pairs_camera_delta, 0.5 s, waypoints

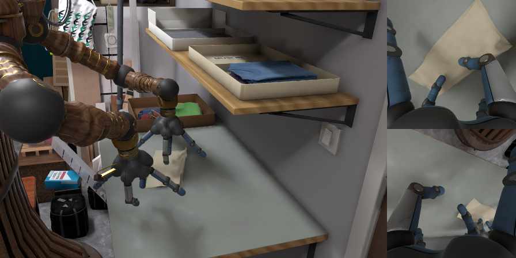R -180 210 1191, 8 78 62, 16 -63 76, 54, tips 0 -37 179, 146 0 157, 0 37 179, -146 0 157. L -104 109 1460, -3 91 41, 5 -41 91, 54, tips 0 37 179, 146 0 158, 0 -37 179, -145 0 159. Camera 1552, 3 -91 -41

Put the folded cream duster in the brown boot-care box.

R: position x=+0 y=+0 z=+0 grip=+1 thumb thumb_x=+0 thumb_y=+0 thumb_z=+0 index index_x=+0 index_y=+0 index_z=+0 middle middle_x=+0 middle_y=+0 middle_z=+0 ring ring_x=+0 ring_y=+0 ring_z=+0 | L: position x=+0 y=+33 z=+15 grip=+1 thumb thumb_x=+0 thumb_y=+0 thumb_z=+0 index index_x=+0 index_y=+0 index_z=+0 middle middle_x=+0 middle_y=+0 middle_z=+0 ring ring_x=-1 ring_y=+0 ring_z=-2
